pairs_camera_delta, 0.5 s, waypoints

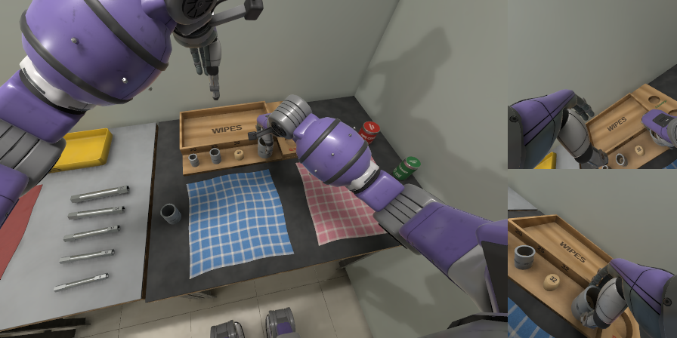R 35 -80 649, 0 56 83, -25 -80 54, 46, tips 14 18 125, 22 78 126, 4 78 125, -13 73 122. L -85 -187 438, 0 55 84, 19 82 -54, 69, tips 15 -5 124, 21 -88 125, 4 -89 125, -12 -89 122. Base. Head -11 56. Camera 556, 0 -56 -83

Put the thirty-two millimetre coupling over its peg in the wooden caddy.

R: position x=+14 y=-17 z=-31 rotation rx=+0.1 ry=+0.2 rz=+0.4 grip=+26 thumb thumb_x=+0 thumb_y=-14 thumb_z=+0 index index_x=-1 index_y=+12 index_z=+0 middle middle_x=+0 middle_y=+12 middle_z=+0 ring ring_x=+0 ring_y=+17 ring_z=+0 | L: position x=-58 y=+117 z=+30 rotation rx=-0.5 ry=+0.6 rz=+0.8 grip=-8 thumb thumb_x=+0 thumb_y=-3 thumb_z=+0 index index_x=+0 index_y=+3 index_z=+0 middle middle_x=+0 middle_y=+4 middle_z=+0 ring ring_x=+0 ring_y=+3 ring_z=+0 | base forward=+0 left=+0 turn_left=+0.0
